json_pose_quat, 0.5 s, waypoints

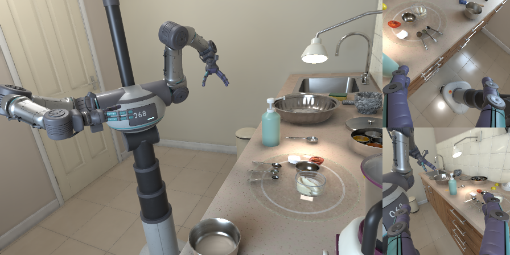R 294 -95 311, -15 99 -7, 99 14 -4, 83, tips 0 -50 96, 8 49 97, -8 49 97. L 132 312 285, 64 -25 -73, -24 -96 12, 83, tips 0 50 96, 8 -49 97, -8 -49 97. Camera 1018 -223 509, -85 39 -36, 45 88 -12
{"right": {"position": [0.294, -0.095, 0.311], "rotation": [0.525, -0.489, -0.544, -0.435], "gripper": 0.083, "thumb": [0.000, -0.050, 0.096], "index": [0.008, 0.049, 0.097], "middle": [-0.008, 0.049, 0.097]}, "left": {"position": [0.132, 0.312, 0.285], "rotation": [0.100, 0.926, -0.090, 0.353], "gripper": 0.083, "thumb": [0.000, 0.050, 0.096], "index": [0.008, -0.049, 0.097], "middle": [-0.008, -0.049, 0.097]}}

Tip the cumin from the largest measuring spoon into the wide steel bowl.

{"right": {"position": [0.293, -0.095, 0.263]}, "left": {"position": [0.132, 0.312, 0.237]}}
